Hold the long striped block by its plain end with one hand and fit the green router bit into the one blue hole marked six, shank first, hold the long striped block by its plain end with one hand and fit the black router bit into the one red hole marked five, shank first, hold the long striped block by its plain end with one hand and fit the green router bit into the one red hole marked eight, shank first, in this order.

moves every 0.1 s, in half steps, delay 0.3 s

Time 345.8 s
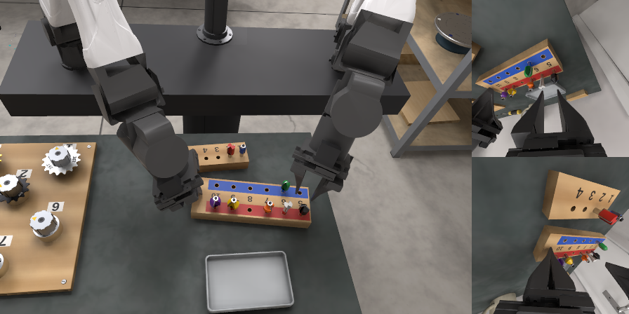C554 R500638332551583479585455528000 L542623326478581446590496457028

L496526509500500500500
L499518502
hold
L500504502502500500500
hold
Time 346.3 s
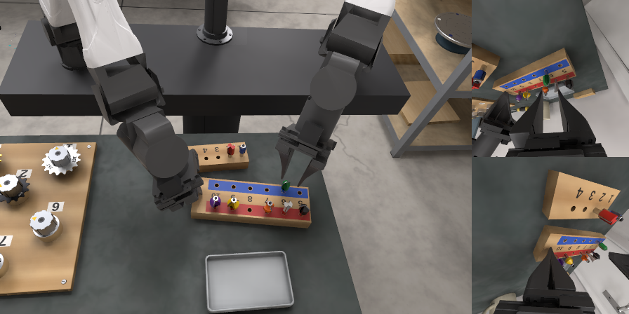C554 R500638332551583479585455528000 L538627332474577442589496455028

hold
L492508502
L489514505
L491522506
L498528507
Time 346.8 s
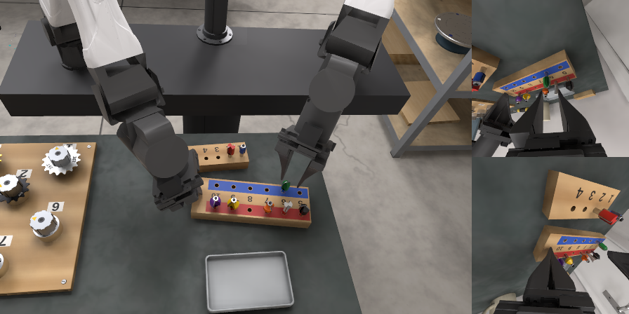C554 R500638332551583479585455528000 L538627332474578443589496455028

L501528504
L500520502
L498510500
hold
hold
